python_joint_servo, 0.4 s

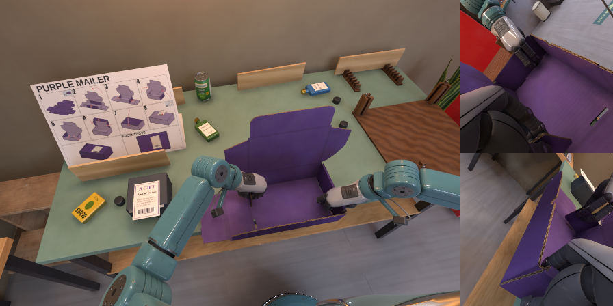R joints 37 41 -63 112 47 -57 -19, 385 -112 821, 13 -14 -98, 25 96 -10, 7, tips 16 39 124, 21 59 125, 4 64 124. L joints 38 35 -44 96 71 -67 -58, 456 131 856, 16 0 -99, 0 100 0, 0, tips 16 -39 124, 23 -51 124, 4 -51 125. Torso joints 348. Base. Camera 143 228 1517, 59 -8 -81, -18 -98 -4
right.servo_j([0.640, 0.721, -1.096, 1.957, 0.817, -1.003, -0.336])
right.gripper.move(0.007)
right.move_thumb(0.016, 0.039, 0.124)
right.move_index(0.021, 0.059, 0.125)
right.move_middle(0.004, 0.064, 0.124)
left.servo_j([0.659, 0.608, -0.776, 1.670, 1.241, -1.170, -1.008])
left.gripper.move(0.000)
left.move_thumb(0.016, -0.039, 0.124)
left.move_index(0.023, -0.051, 0.124)
left.move_middle(0.004, -0.051, 0.125)
torso.move(0.348)
base.move(0.000, 0.000, 0.000)

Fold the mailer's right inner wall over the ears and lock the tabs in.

right.gripper.move(0.000)
right.move_thumb(0.017, 0.045, 0.122)
right.move_index(0.021, 0.054, 0.123)
right.move_middle(0.004, 0.062, 0.123)
left.servo_j([0.618, 0.629, -0.777, 1.722, 1.189, -1.116, -1.007])
left.move_thumb(0.018, -0.063, 0.114)
left.move_index(0.020, -0.037, 0.118)
left.move_middle(0.005, -0.042, 0.121)
